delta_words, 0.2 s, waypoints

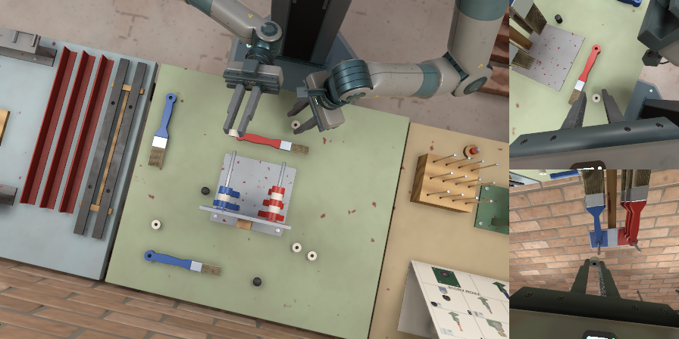R -50 923 191, -29 -30 -91, 94 -26 -21, 22. L 101 1099 245, -36 92 -13, -32 1 95, 38. Base. Camera 1166, -1 99 11, 100 1 0

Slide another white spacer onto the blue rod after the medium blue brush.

R right 8 up 6 near 12 tipnear 4 cw 1 tipleft 1 close 22 L right 2 down 10 away 1 tipaway 1 cw 1 B500500500
